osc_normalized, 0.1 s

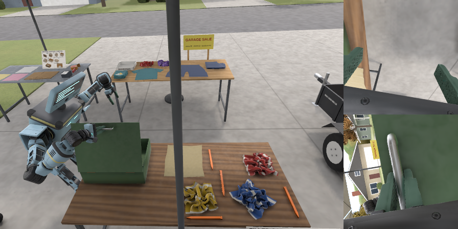R 546 -208 458, 35 88 -31, 5 -35 -93, 12. L 382 331 353, 29 2 -96, -5 100 1, 110. Base. Camera 1199 -1173 1265, -17 81 -56, 98 17 -5

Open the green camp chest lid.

[0.010, -0.092, 0.014, 0.067, 0.002, -0.004, 0.85, 0.000, 0.000, 0.000, 0.000, 0.000, 0.000, -1.00, 0.000, 0.000, 0.000]
